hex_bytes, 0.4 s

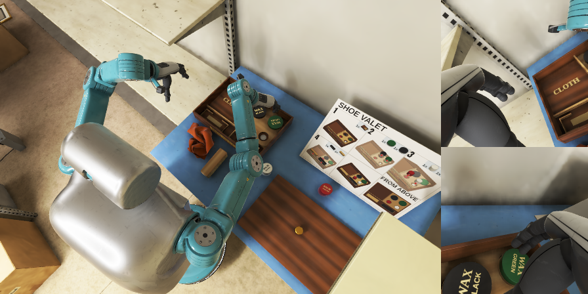R 96 889 577, -1 99 17, 100 2 -9, 77, tips 16 0 124, 21 93 125, 4 93 125. L -236 662 546, 0 100 0, -51 0 -86, 96, tips 15 12 123, 21 -106 124, 4 -106 125. Base. Camera 987, -10 91 41, 99 11 0

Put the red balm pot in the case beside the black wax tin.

80080080080080080030E80080080080080080080080080080080080080080080000080080080080080080080080080054E7CB652
